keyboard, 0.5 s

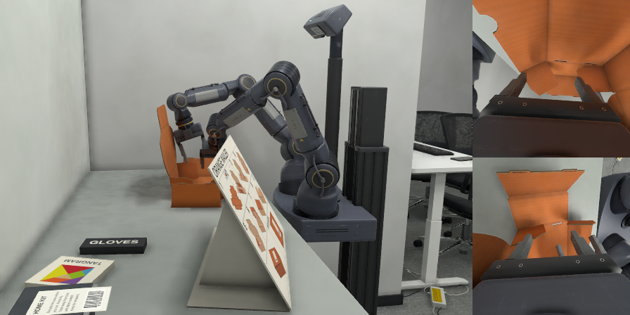R -155 313 1675, 32 95 1, 94 -32 4, 79. L -71 341 1626, -3 76 65, -100 0 -4, 100. Base. Camera 422, 0 19 98, 100 -1 0

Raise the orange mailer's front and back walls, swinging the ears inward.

L> d30 f40 w1
